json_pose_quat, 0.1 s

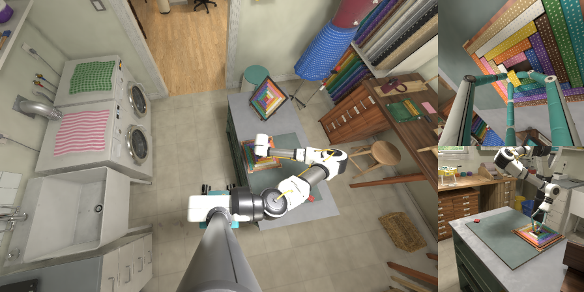R 404 -381 58, 6 -36 -93, 78 59 -18, 21, tips 0 -15 198, 17 11 200, -13 6 198. Base. Camera 32 -11 1164, 36 0 -93, -1 -100 -1
{"arm": {"position": [0.404, -0.381, 0.058], "rotation": [0.107, 0.423, 0.886, -0.155], "gripper": 0.021, "thumb": [0.000, -0.015, 0.198], "index": [0.017, 0.011, 0.200], "middle": [-0.013, 0.006, 0.198]}, "base": [0.000, 0.000, 0.000]}

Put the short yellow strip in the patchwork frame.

{"arm": {"position": [0.401, -0.385, 0.044], "rotation": [0.112, 0.419, 0.887, -0.157], "gripper": 0.006, "thumb": [0.000, -0.012, 0.197], "index": [0.008, 0.005, 0.197], "middle": [-0.008, 0.006, 0.196]}}
